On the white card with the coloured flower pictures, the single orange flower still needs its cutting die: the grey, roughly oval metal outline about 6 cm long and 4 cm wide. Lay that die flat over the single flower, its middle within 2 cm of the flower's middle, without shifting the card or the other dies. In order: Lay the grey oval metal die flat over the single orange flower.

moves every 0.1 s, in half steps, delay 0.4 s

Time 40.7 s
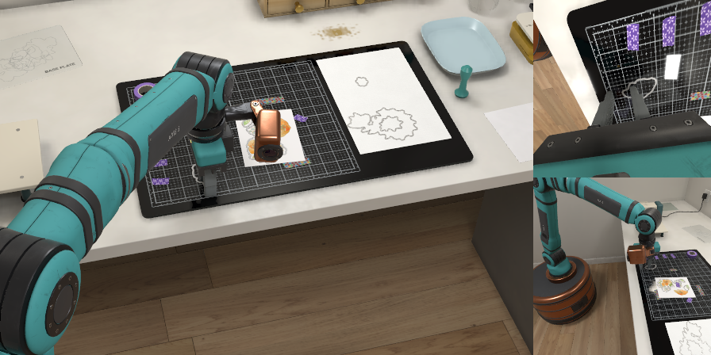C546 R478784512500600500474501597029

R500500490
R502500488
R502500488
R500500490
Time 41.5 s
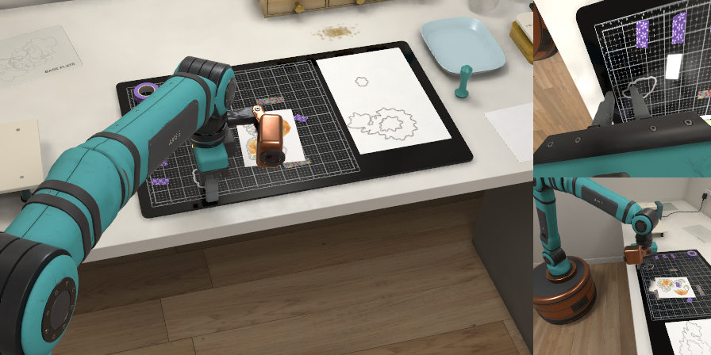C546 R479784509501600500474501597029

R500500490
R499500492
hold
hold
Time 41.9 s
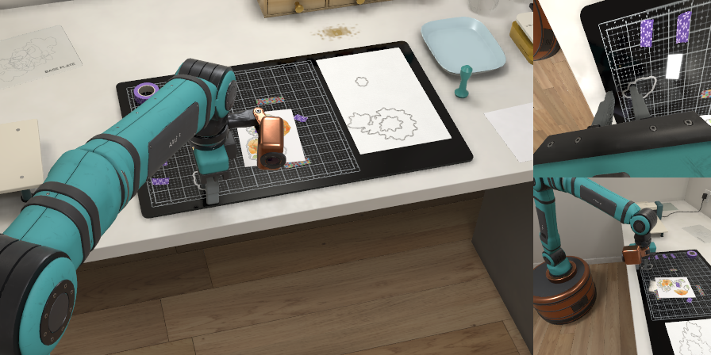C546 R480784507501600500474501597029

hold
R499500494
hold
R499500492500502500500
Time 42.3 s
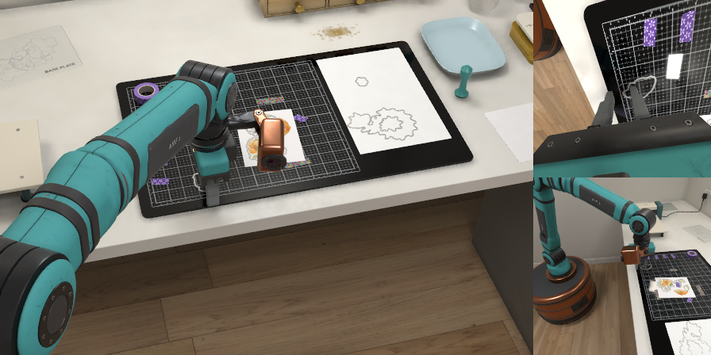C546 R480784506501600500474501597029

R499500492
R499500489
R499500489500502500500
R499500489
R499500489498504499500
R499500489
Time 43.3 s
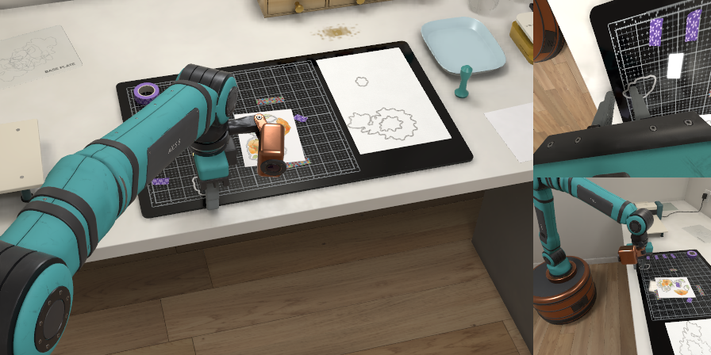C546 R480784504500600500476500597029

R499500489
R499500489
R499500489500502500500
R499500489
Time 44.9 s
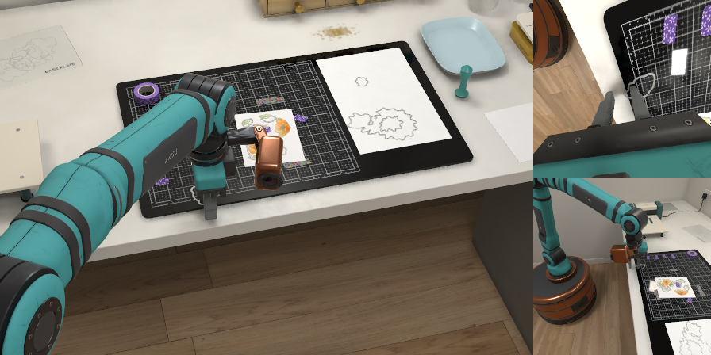C546 R480784498500600500482500598029

R499500489500504500500
R498500490
R499500489
R499500489498502499500
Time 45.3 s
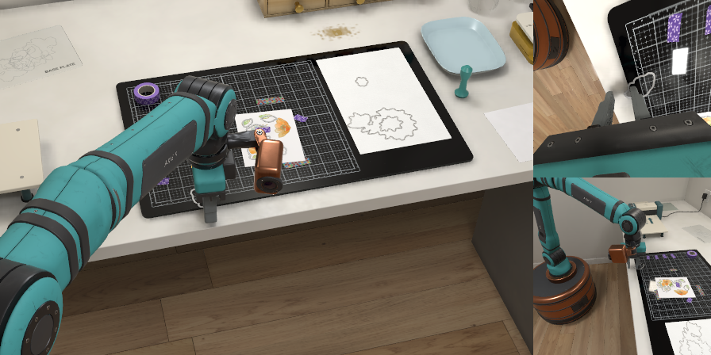C546 R480784497500600500484500599029

R499500489
R499500489
R498500490
R498502490
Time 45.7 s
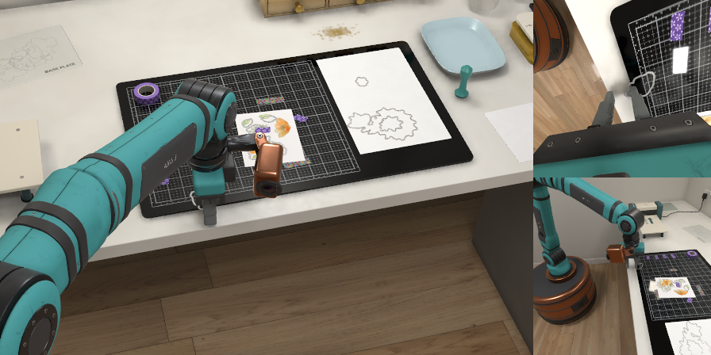C546 R480784495500600500486500599029

R498504493
R498502493
R499500494
R499500494
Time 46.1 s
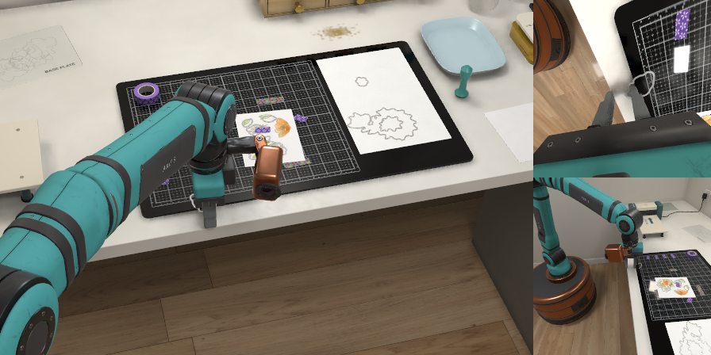C546 R480784494500600500486500599029

R499502494
R499500492
R499500492
R500498490
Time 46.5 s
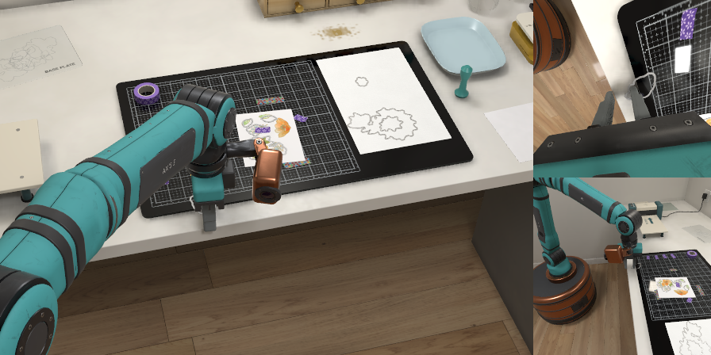C546 R480785493501600499486501599029

R500498490
R499498489
R499498489
R499498489
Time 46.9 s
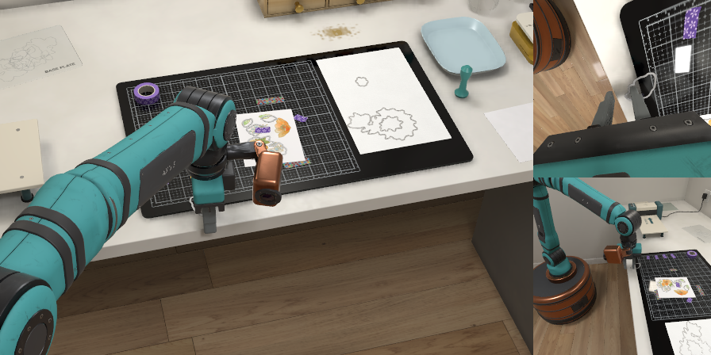C546 R480786492501600499486501599029

R500498490
R502498488
R502498488
R500498487
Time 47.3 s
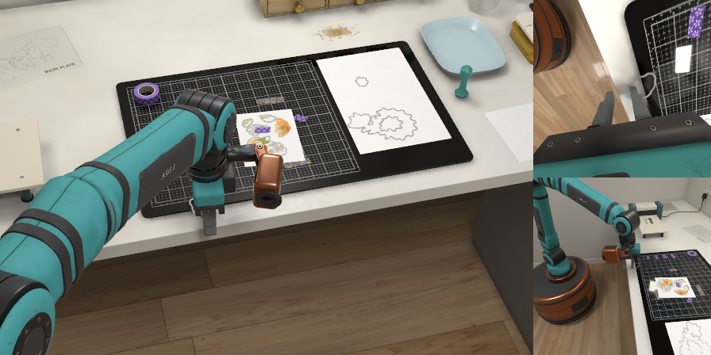C546 R480786491500600500486501599029

R499498489
R499498492
hold
hold
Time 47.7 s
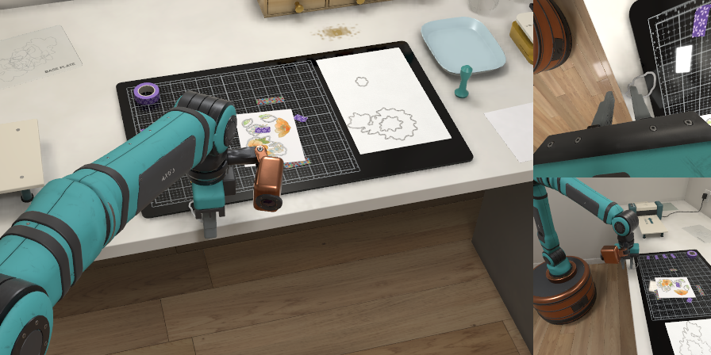C546 R480786489500600500486500599029

R497498497500502500500
R495498496500504500500
R493498496500506500500
R491498495
R490498497500506500500
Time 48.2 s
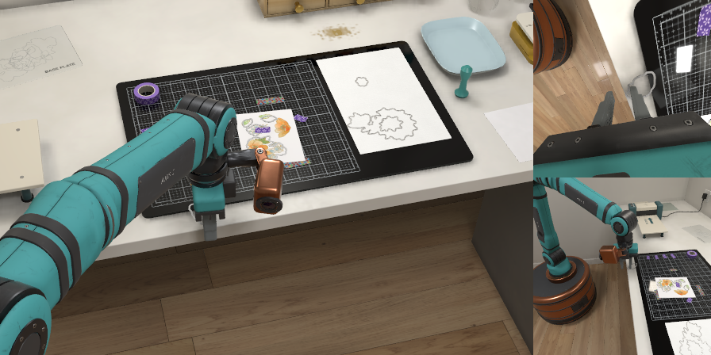C546 R480786489500600499486501599029

R490498497
R490498497500506500500
R490498497499506502500
R490498497499506502500
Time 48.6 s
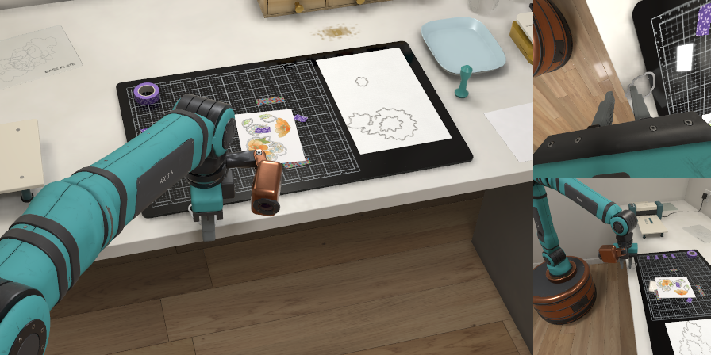C546 R479786488500600500489500599029

R490498497500504500500
R491498495500504500500
R493498496
R496498499
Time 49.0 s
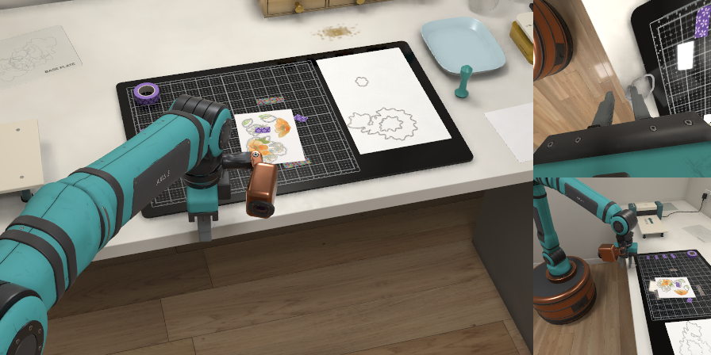C546 R478786488500600500493501600029

R499498502
hold
hold
hold
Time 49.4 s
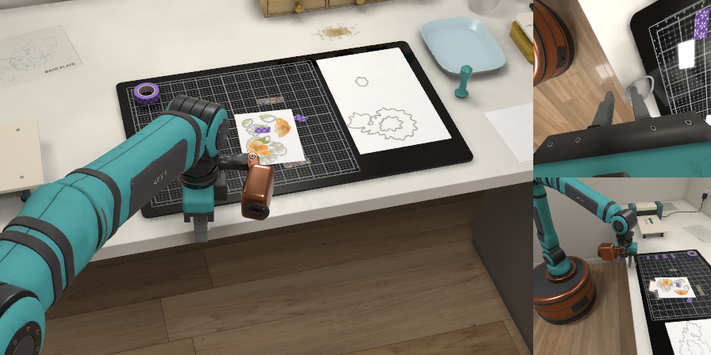C546 R477786488500600499495501600029

R500494500
R502490501
R503482500
R501476498501496498500
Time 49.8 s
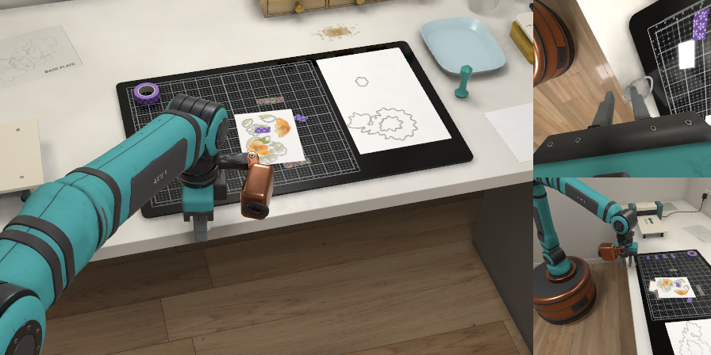C546 R477786488500600499495501600029

R500474500502484494500
R499478502503470490520
R497482503503460487500
R499484502504456485500
R500484503504454485500
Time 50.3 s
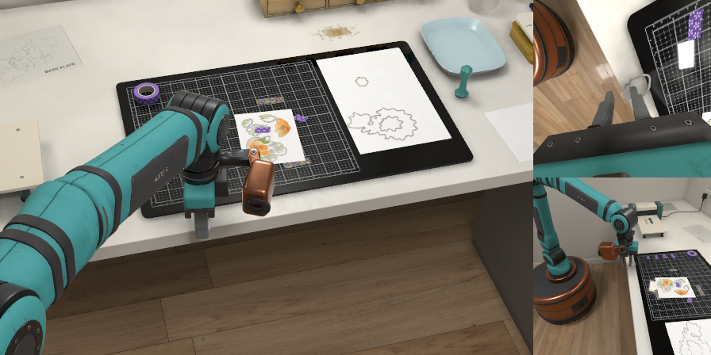C546 R477784488500600499495501600029

R499486504506454484500
R498488506507456485500
R498490506509456486500
R499488504510456488500
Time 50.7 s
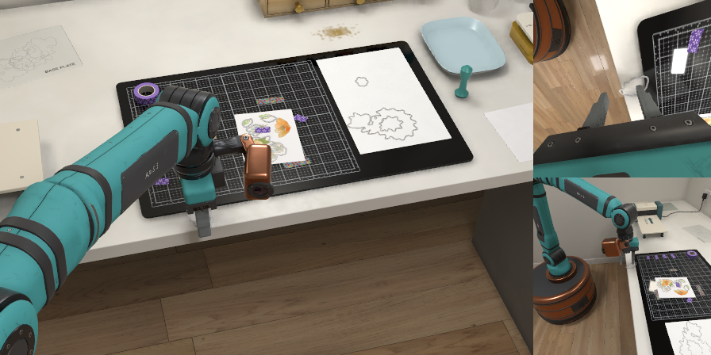C546 R477781489507600502474500597049

R499488504510454488500
R499490504510456488500
R498492506512456489500
R499492507512456489500
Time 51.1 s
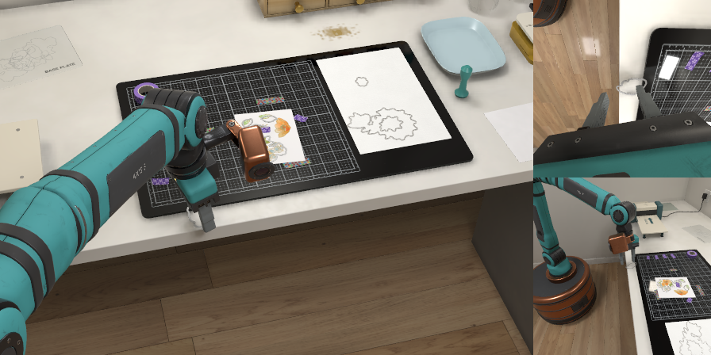C546 R477779490514599508449500586049

R499492504513454490500
R499494504515454492500
R499494504515456492500
R497496503515456494500
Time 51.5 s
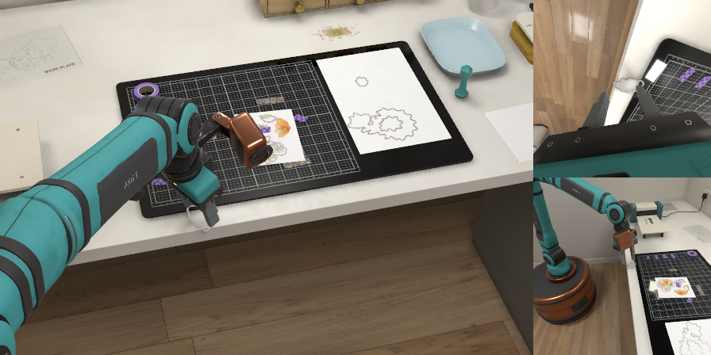C546 R477778491517597518428500570049

R496494505515456494500
R497496503517454496500
R497498503517454496500
R499498502515456497500
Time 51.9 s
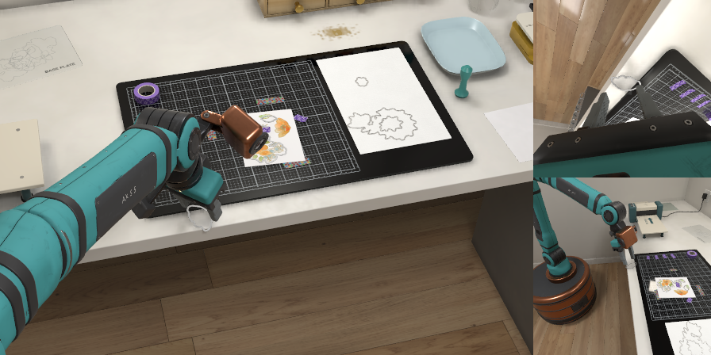C546 R477777493516594530412500547049

R497498503515456497500
R499498502516456500500
R497498500517454501500
R497500500516454503500
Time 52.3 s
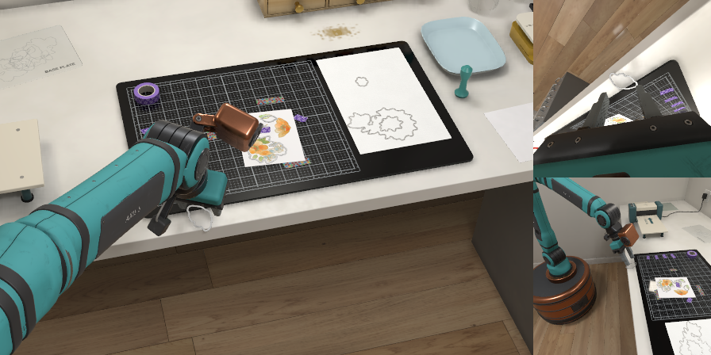C546 R477777494509590542402500522049

R497500500516454503500
R496502499516454503500
R497502497515458504500
R497500497510470503500
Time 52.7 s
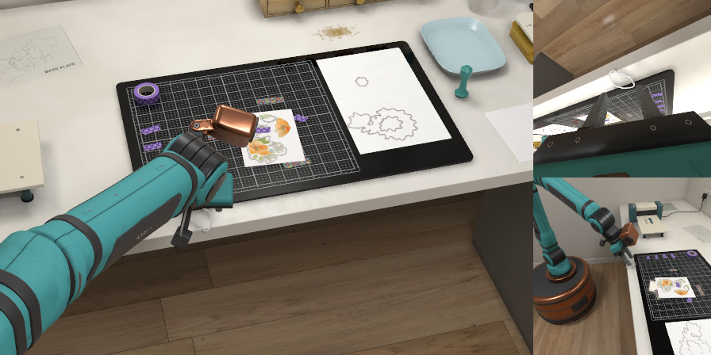C546 R476777494498586550400500495049

R498498499506484502500
hold
hold
hold
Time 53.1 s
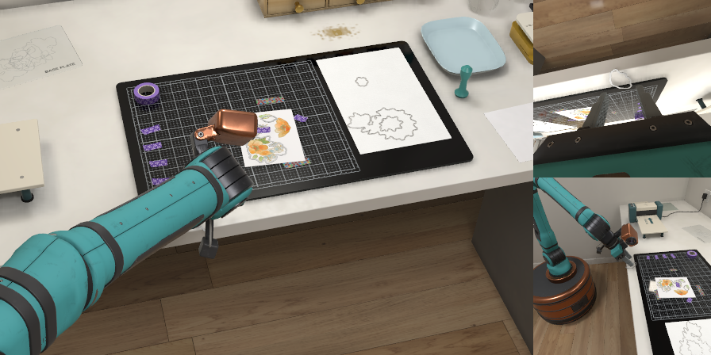C546 R476778494482581555405500469049

R497504500
R497512503
R495518506
R495520506
R493518505
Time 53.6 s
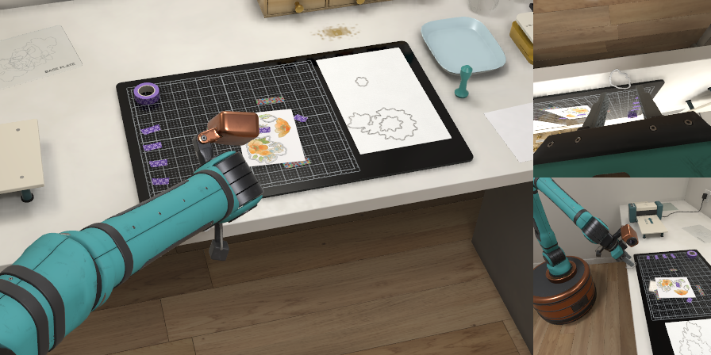C546 R476778495477580556407500462049

R496516502
R497512500
R500508500
hold
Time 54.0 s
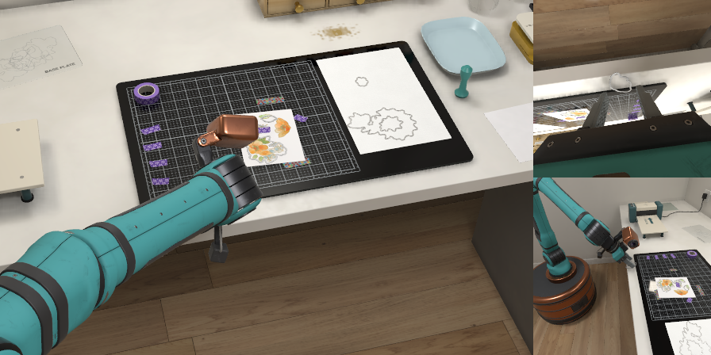C546 R476781496477580556407500462049

R498500499
hold
hold
hold
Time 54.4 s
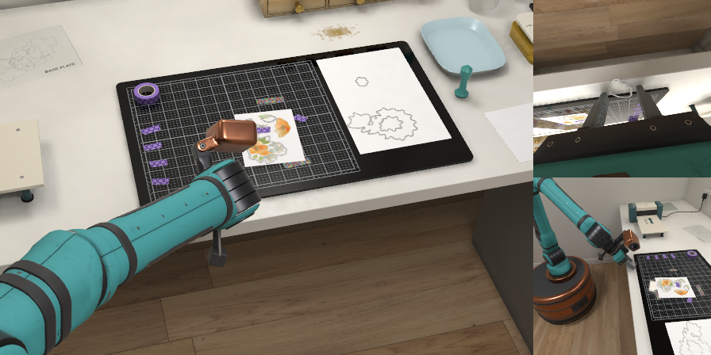C546 R475784496477580556407500462049

hold
R498498499500500500497
hold
R500498500500500500497
hold
R498498499500500500497
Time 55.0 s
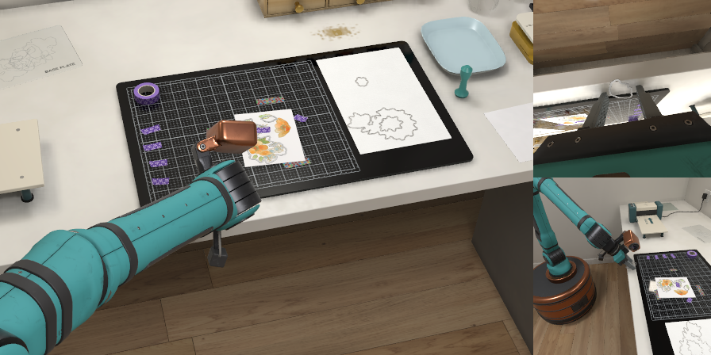C546 R475784496477580556407500462048

hold
R498498499500500500497
hold
hold
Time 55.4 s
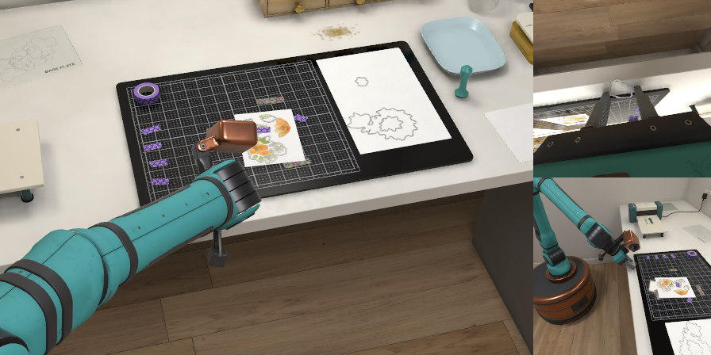C546 R475784496477580556407500462039

hold
R498492499
R498486499
R498478506
R497472513
R501472530
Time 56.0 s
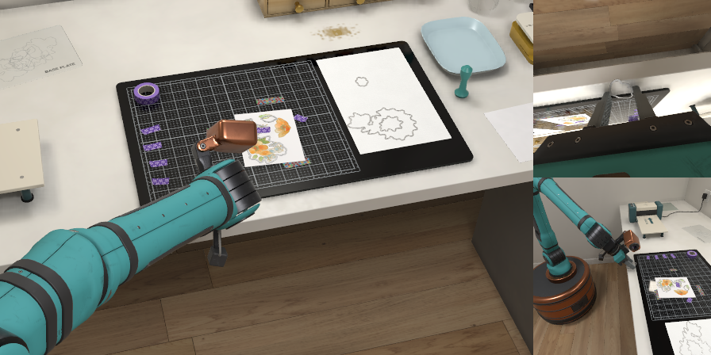C546 R475784496477580556407500462038

R507472545
R517474558
R521478559
R518486541
